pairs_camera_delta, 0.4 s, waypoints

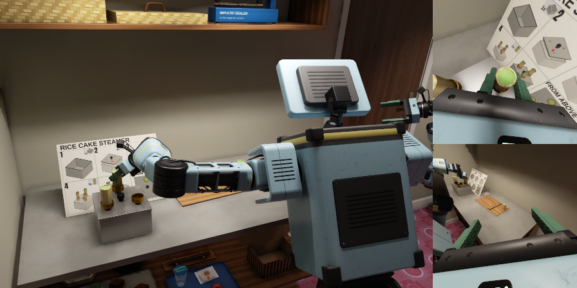R 694 -127 1443, -91 7 41, 27 -65 71, 110. L -396 124 1376, -73 50 47, 34 -33 88, 36. Base. Camera 1642, 4 -92 -38

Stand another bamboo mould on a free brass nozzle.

R: position x=+0 y=+0 z=+0 | L: position x=+0 y=+3 z=+1 grip=-36 | base forward=+0 left=+0 turn_left=+0.0
